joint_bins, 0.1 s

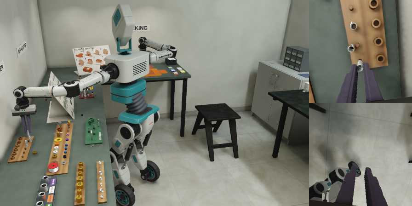R joints 88 109 -71 117 -77 107 -125, 242 -498 182, -6 6 -100, -70 -71 0, 19. L joints 115 97 -117 67 -91 87 -74, 291 712 61, 0 0 -100, 71 70 0, 14. Torso joints 328. Base. Camera -1164 1577 899, 48 -78 -39, -85 -53 1

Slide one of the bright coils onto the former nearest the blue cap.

128 128 128 128 128 128 128 38 130 127 140 128 123 141 128 24 128 128 128 128
